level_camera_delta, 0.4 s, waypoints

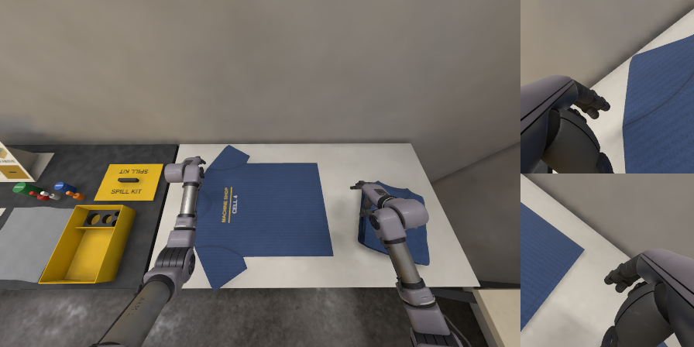R 406 691 226, 0 100 0, 0 0 100, 96, tips 15 -11 124, 26 104 125, 5 104 125, -16 104 122, -39 101 104. L -302 784 404, 0 100 0, 1 0 -100, 96, tips 15 11 124, 26 -104 125, 5 -104 125, -16 -104 122, -39 -101 104. Base. Head 0 63. Camera 885, 0 89 45, 100 0 0

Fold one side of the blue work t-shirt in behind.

R480511541500500500473t500516501i498484501m500483500r502484500l502490505 L500509500500500500473t500484501i498516501m500517500r502516500l502510505 B500500500
